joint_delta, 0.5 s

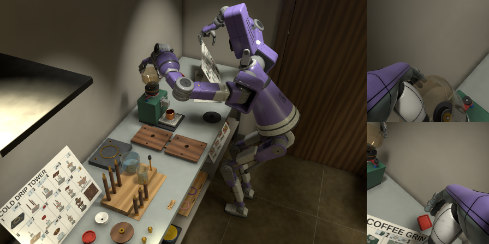R joints 150 73 -77 124 95 -92 44, 422 -250 384, 0 0 -100, 99 15 0, 61, tips 15 9 125, 24 84 125, 7 85 126, -10 41 66. L joints 135 42 -85 88 80 -73 33, 626 148 321, 2 1 -100, -96 27 -2, 96, tips 16 21 118, 20 -108 122, 4 -104 126, -12 -103 122. Torso joints 368. Base. Camera -195 1593 1313, 30 -71 -64, -92 -39 1

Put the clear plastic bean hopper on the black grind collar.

R499501500501500501500499t500500500i500500500r500500500 L489506487520476514516500t498495502i499508503m500507500r500500500 B500500500
